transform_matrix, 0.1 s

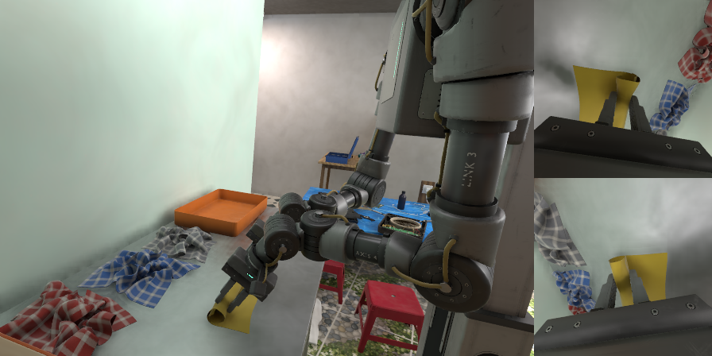R 427 -50 34, 53 4 -85, -85 -6 -53, 24. L 414 136 34, 52 4 -85, 85 6 53, 23. Base. Camera 201 670 452, 25 -94 -21, -96 -27 8
right matrix: 0.078 -0.847 0.526 0.427 -0.997 -0.064 0.044 -0.050 -0.003 -0.528 -0.850 0.034; gripper: 0.024
left matrix: -0.075 0.848 0.525 0.414 0.997 0.064 0.039 0.136 0.000 0.526 -0.850 0.034; gripper: 0.023
base: 0.000 0.000 0.000

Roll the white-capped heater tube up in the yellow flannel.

right matrix: 0.078 -0.776 0.625 0.427 -0.997 -0.059 0.051 -0.050 -0.002 -0.627 -0.779 0.033; gripper: 0.021
left matrix: -0.084 0.782 0.617 0.414 0.997 0.066 0.051 0.137 -0.001 0.619 -0.785 0.033; gripper: 0.021
